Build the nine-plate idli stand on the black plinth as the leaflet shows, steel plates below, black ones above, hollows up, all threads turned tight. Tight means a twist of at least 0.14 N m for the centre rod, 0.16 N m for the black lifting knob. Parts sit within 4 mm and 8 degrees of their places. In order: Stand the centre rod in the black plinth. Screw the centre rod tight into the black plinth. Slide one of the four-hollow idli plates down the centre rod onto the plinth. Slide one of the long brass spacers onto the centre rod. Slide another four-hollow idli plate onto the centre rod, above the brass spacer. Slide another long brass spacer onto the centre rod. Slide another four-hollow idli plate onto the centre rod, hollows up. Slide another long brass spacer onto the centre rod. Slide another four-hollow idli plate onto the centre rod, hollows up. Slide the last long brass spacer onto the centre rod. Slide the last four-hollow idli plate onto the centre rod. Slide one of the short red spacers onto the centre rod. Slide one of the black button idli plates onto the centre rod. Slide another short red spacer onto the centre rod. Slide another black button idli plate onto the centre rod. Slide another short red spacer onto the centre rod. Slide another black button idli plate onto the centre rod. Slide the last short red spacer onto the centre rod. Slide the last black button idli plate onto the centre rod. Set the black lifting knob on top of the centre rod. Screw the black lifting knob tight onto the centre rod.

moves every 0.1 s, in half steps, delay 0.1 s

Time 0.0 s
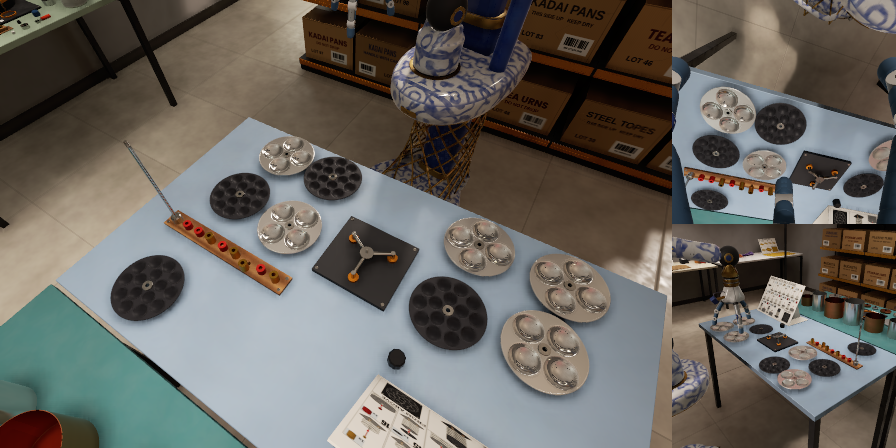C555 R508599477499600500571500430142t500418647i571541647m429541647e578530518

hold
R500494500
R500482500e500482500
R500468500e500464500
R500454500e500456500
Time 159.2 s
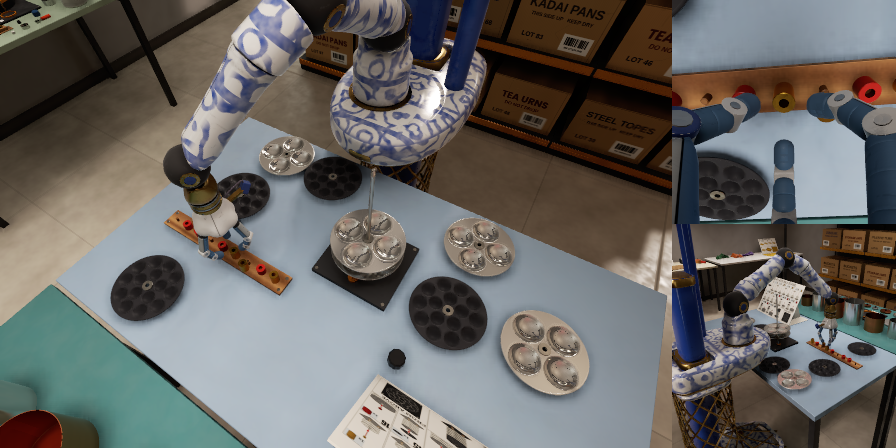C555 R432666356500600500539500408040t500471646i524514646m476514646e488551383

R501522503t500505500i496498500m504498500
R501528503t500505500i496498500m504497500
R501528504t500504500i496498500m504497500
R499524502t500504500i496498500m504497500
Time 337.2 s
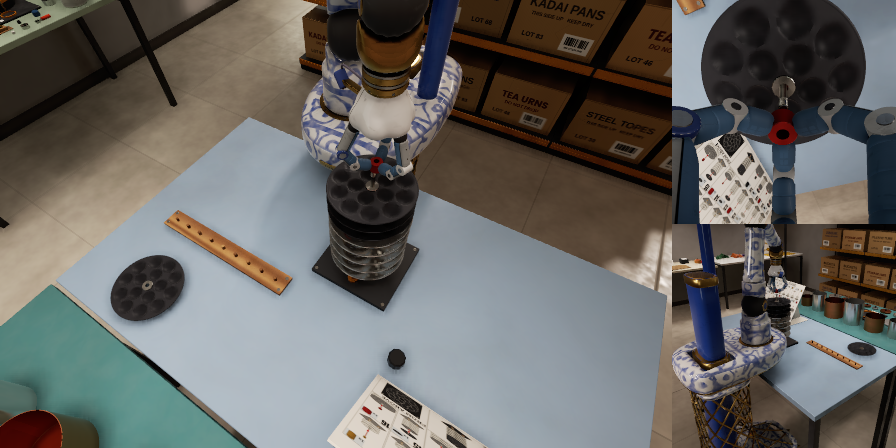C555 R511602352500600500599500515015t500483632i514508632m488507633e504508427

R495506507
R497508503
R499510502
R500508500
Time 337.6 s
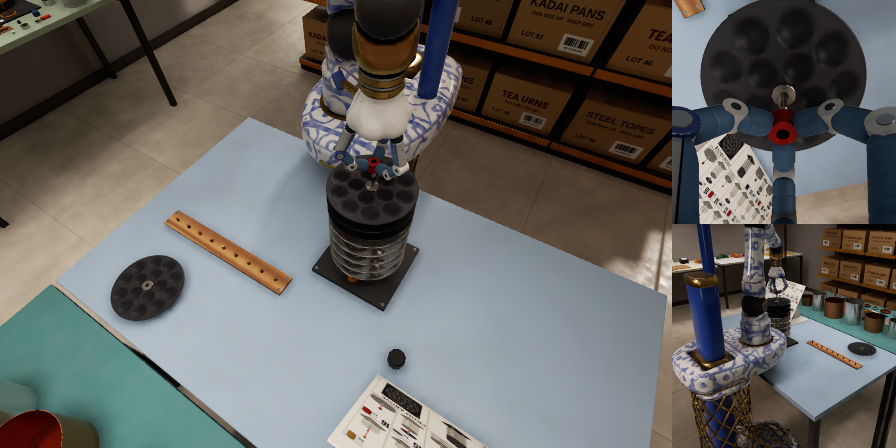C555 R511603353500600500599500515015t500483632i514508632m488507633e504508427

R500504500
hold
hold
hold
R500506500
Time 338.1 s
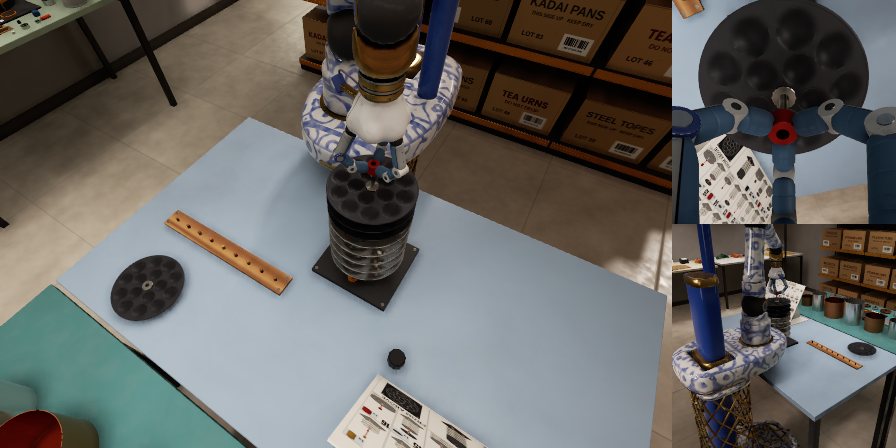C555 R511604353500600500599500515015t500483632i514508632m488507633e504508427

R500516500
R499524502
R499528502
R497528501
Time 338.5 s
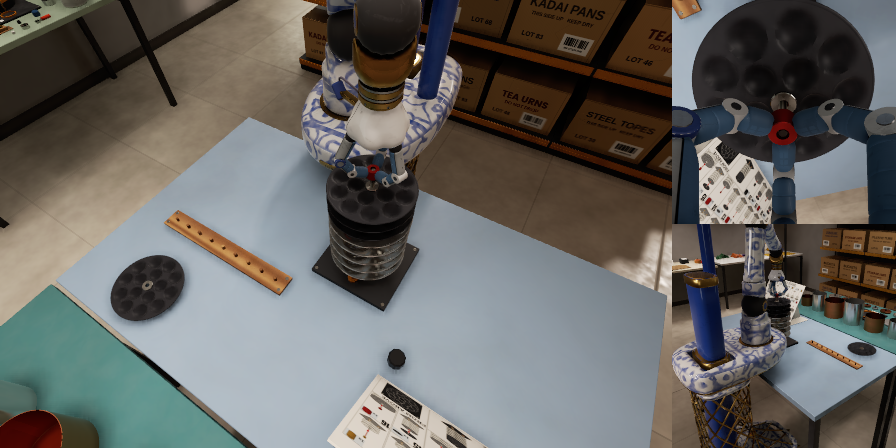C555 R511608353500600500599500515015t500483632i514508632m488507633e504509426

R497524501
R499516502
R500510500
hold
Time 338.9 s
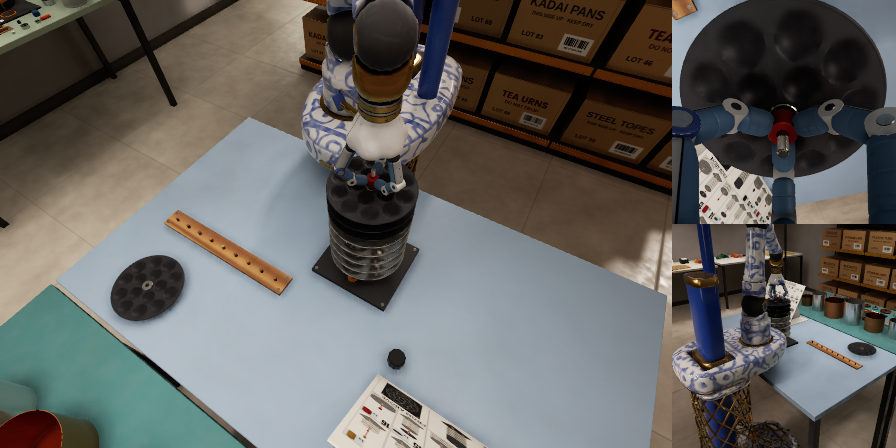C555 R511612353500600500599500515015t500483632i513508632m488507633e504509423

hold
hold
Rt500502499i496498498m504498498
R497496501t500500499i499500500m501500500
R499488502t500499500i501500500m499500500
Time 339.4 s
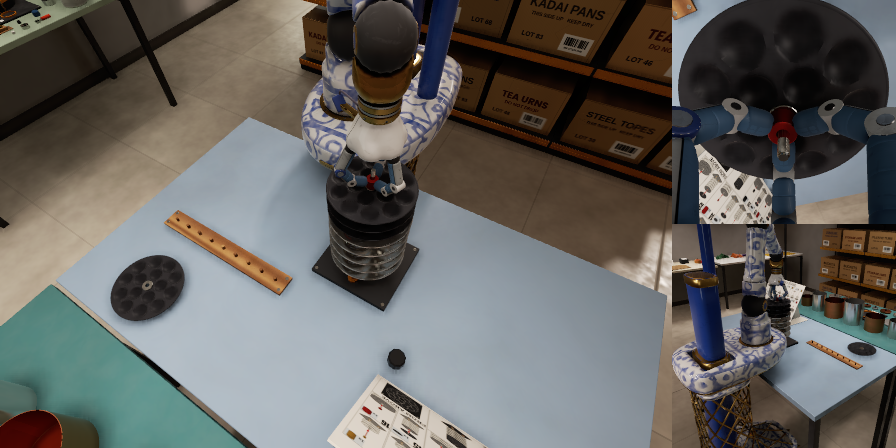C555 R511613353500600500599500515016t500483632i514508633m487507633e504509423

R498476499t500498500i502501500m499501500
R494458500t500498500i502501499m499501499
R484444499t500497500i503501499m498501499
R461444495t500492500i508504499m490505498
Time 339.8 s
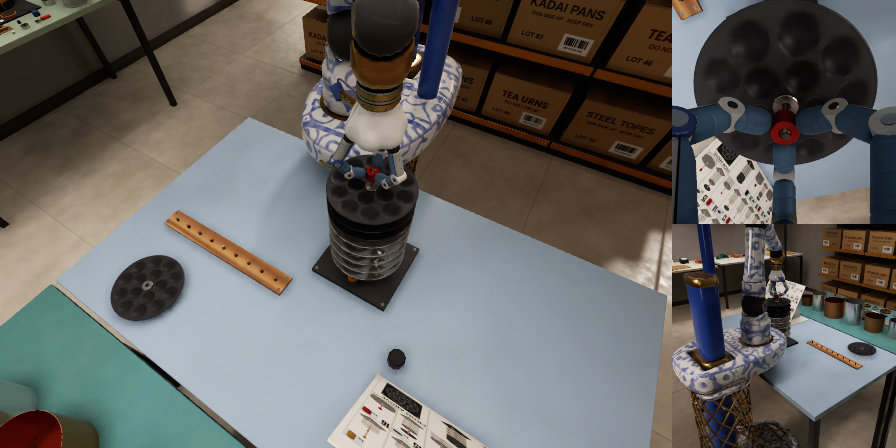C555 R510606353500600500599500515021t500480632i516510633m485509633e504509426

R439456492500502500500t500489502i512506500m487507499
R415482487500504500500t500492501i508505500m490506500
R401506487502506501500t500496500m496503501
R395524487502508501500
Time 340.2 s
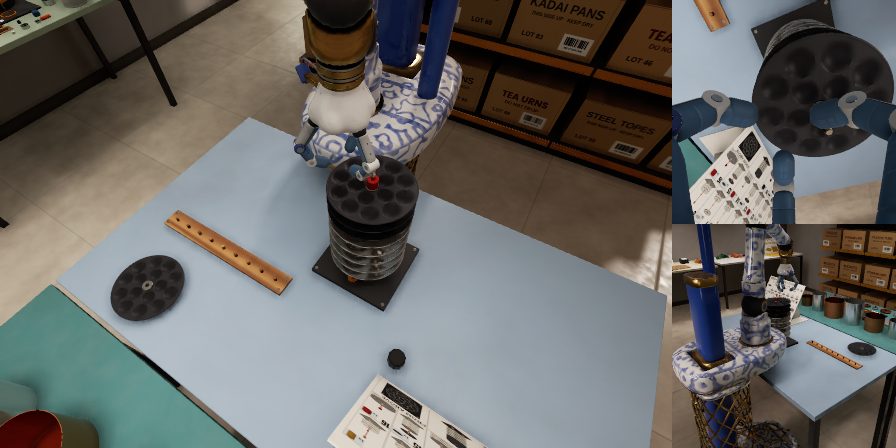C555 R495599351500600500599500513043t500470633i526515632m474515632e502508428

R395534487500510500500
R396538487499510502500
R396542487499510502500
R398546488499510502500e474518448
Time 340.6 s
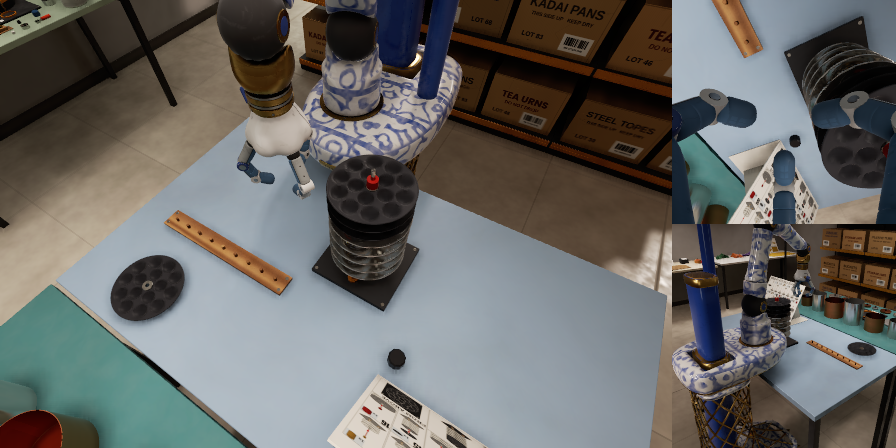C555 R470608348501600501600499505044t500470633i526515632m474515633e495511417

R398548488497510501500
R401550487499508502500
R403550487499508502500
R403554487499510502500
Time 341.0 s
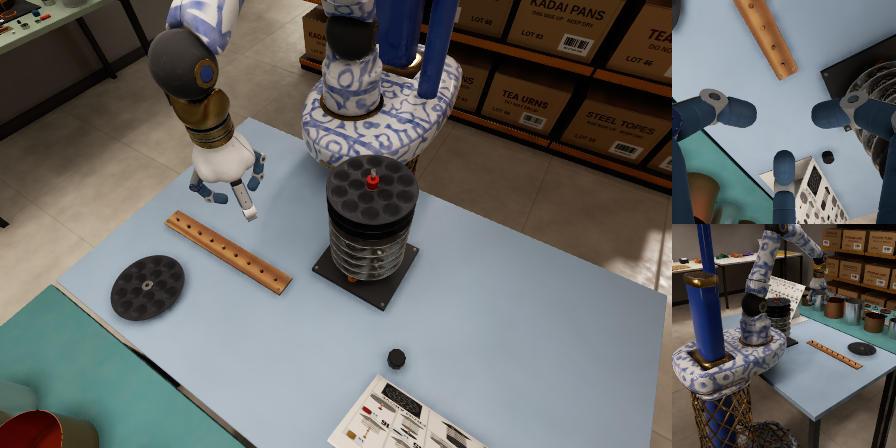C555 R451617346501600501600499499044t500470633i526515632m474515633e489515408

R403554485497510503500
R405556486497510503500
R407558489499510502500
R407560487499510502500
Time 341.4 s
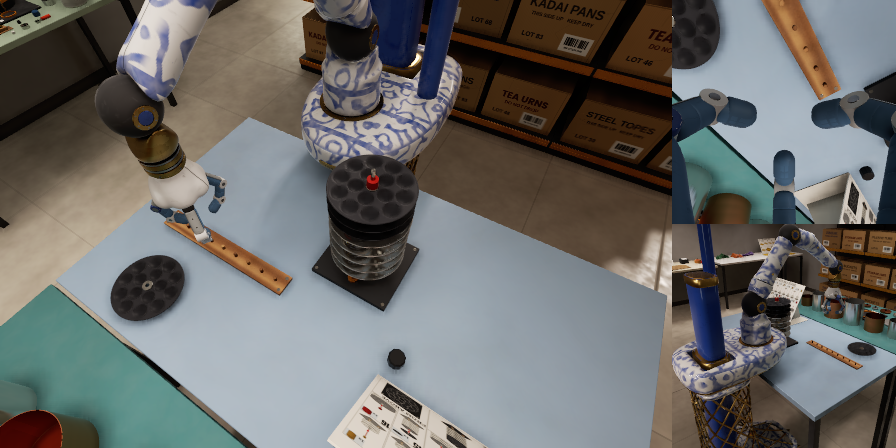C555 R430628343501600500600499492044t500470633i526515632m474515633e478524397

R407562487497510501500
R407564487497510501500
R410564485499508502500
R414568485499508502500
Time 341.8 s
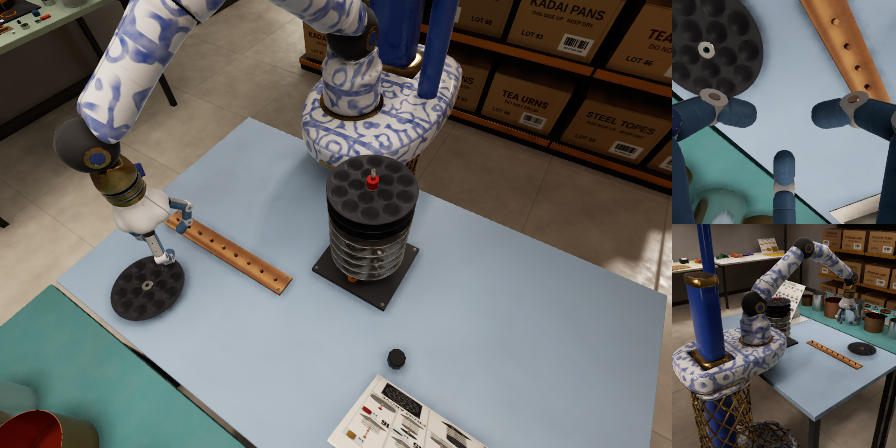C555 R408643341501600501599499484044t500470633i526515632m474515633e460542388

R416572486497508503500e445588475
R421576489497506503500
R427578490499504502500
R442578490
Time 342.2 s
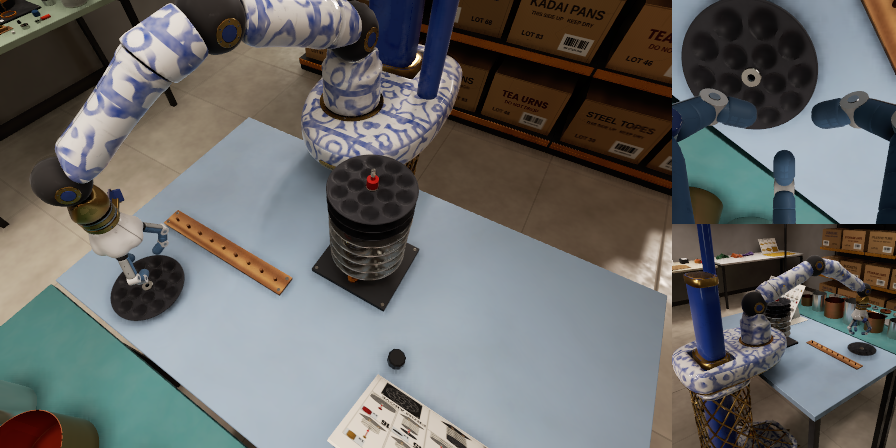C555 R391659338501600501598499480044t500470633i526515632m474515633e448563383

R458572492
R479554495
R491534495
R499516497
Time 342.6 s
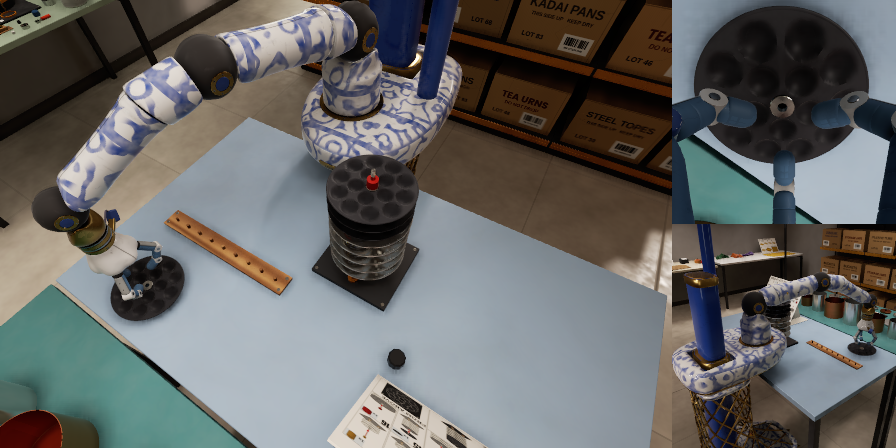C555 R385670338501600501598499480044t500470633i526515632m474515633e444576383

hold
R501500498497500501500
hold
hold
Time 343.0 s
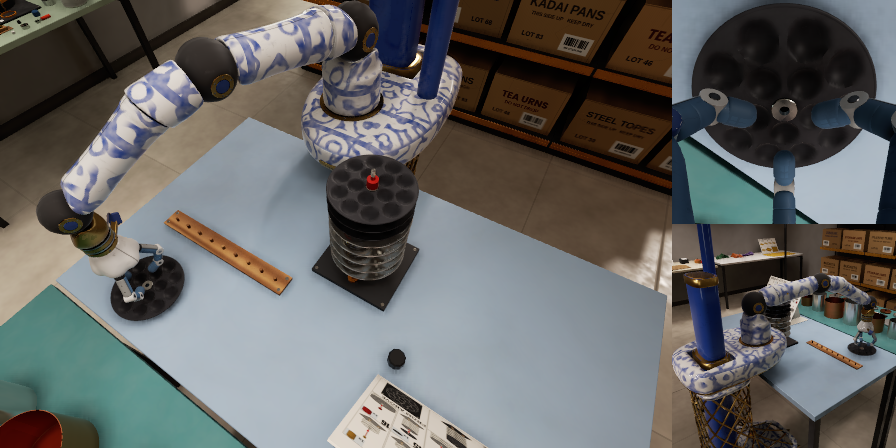C555 R384671337500600500598500480044t500470633i526515632m474515633e443577383

R503506499t500501500i498499501m503498500
R503514499t500503500i496497501m505497500
R501524496t500504500i496497500
R501530496t500506500i495497500m505497500
